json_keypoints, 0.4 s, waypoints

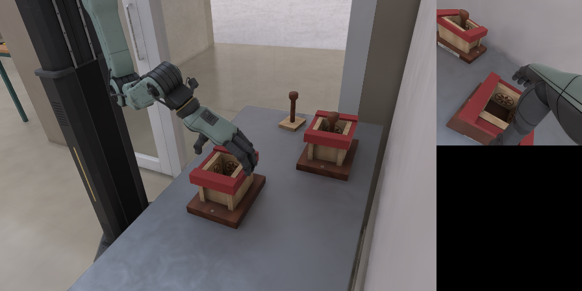R 543 -153 137, 0 10 -99, 100 -4 -1, 115, tips 20 -26 140, 27 139 141, 5 139 141, -16 140 137. Base. Camera 878 -772 635, -41 73 -54, 89 44 -9
{"arm": {"points": [543.7, -164.6, 256.1, 475.9, -150.0, 137.0, 611.0, -155.0, 136.3], "thumb": [19.7, -26.3, 139.6], "index": [27.2, 138.8, 140.6], "middle": [5.3, 139.4, 141.3], "ring": [-15.7, 140.1, 136.8]}, "base": [0.0, 0.0, 0.000]}

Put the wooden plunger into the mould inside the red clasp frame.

{"arm": {"points": [543.9, -164.9, 278.4, 476.1, -150.3, 159.4, 611.0, -155.2, 158.5], "thumb": [19.8, -26.6, 139.5], "index": [27.1, 139.1, 140.1], "middle": [5.7, 138.6, 141.9], "ring": [-15.7, 139.8, 137.1]}}
